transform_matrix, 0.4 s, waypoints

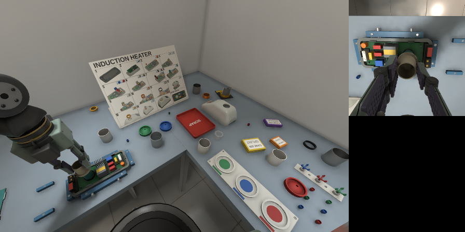R 497 182 105, 1 -5 -100, -26 96 -6, 32. Base. Camera 234 -27 466, 69 -24 -68, -32 -95 0
matrix: -0.965 -0.263 0.015 0.497 -0.264 0.963 -0.054 0.182 0.000 -0.056 -0.998 0.105; gripper: 0.032
base: 0.000 0.000 0.000

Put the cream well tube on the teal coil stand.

matrix: -0.965 -0.263 0.015 0.497 -0.264 0.963 -0.054 0.182 0.000 -0.056 -0.998 0.098; gripper: 0.029
